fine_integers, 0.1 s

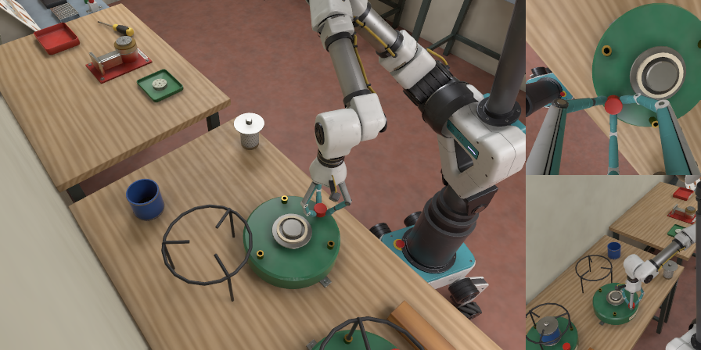R 481 -25 81, 0 -1 -100, 71 -71 0, 27, tips 0 -20 198, 17 10 199, -17 10 199. Base. Camera 802 475 938, -20 -60 -78, -95 32 -1
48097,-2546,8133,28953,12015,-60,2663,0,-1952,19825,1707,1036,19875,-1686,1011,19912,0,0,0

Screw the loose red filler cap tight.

48095,-2614,8237,30676,6261,9,1202,0,230,19120,-1363,-512,18576,1356,-898,18543,2,-2,1
